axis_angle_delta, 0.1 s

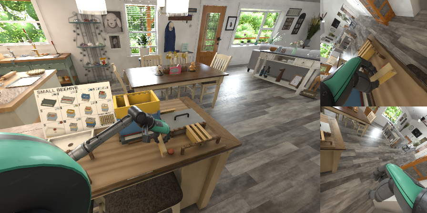R 366 -405 1350, 0 0 -100, 100 -1 0, 34, tips 15 22 124, 21 72 125, 4 72 125, -13 72 122, -27 74 109. L 462 274 1022, 12 13 -98, -73 69 0, 16, tips 15 -30 124, 24 -61 125, 7 -61 125, -10 -41 58, -22 -41 53. Base. Head 31 32. Camera 79 47 1503, 72 44 -53, 52 -85 0

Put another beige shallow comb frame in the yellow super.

right position: 0.0 0.0 0.0; gripper: 3.4; thumb: 0.0 0.0 0.0; middle: 0.0 0.0 0.0; ring: 0.0 -0.1 0.0; little: 0.0 0.0 0.0
left position: 0.7 1.5 3.9; rotation: -0.30 0.65 0.70 0.4; gripper: 0.1; thumb: 0.1 -0.8 -0.2; index: -0.1 0.6 -0.1; middle: 0.0 0.4 -0.1; ring: 0.0 0.0 0.0; little: 0.0 -0.1 -0.1
base: 0.0 0.0 0.0
head: -0.1 0.0
